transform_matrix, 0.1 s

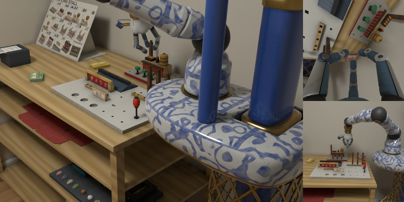R 457 -133 200, 2 -40 -92, -2 -92 40, 28, tips 0 -22 147, 19 11 146, -19 11 147. Base. Camera -579 870 647, 64 -63 -43, -70 -72 1
matrix: 1.000 -0.019 0.015 0.457 -0.012 -0.915 -0.403 -0.133 0.022 0.403 -0.915 0.200; gripper: 0.028; thumb: 0.000 -0.022 0.147; index: 0.019 0.011 0.146; middle: -0.019 0.011 0.147
base: 0.000 0.000 0.000

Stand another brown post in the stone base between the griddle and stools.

matrix: 1.000 -0.021 -0.004 0.422 -0.020 -0.914 -0.406 -0.097 0.005 0.406 -0.914 0.191; gripper: 0.029; middle: -0.020 0.010 0.147
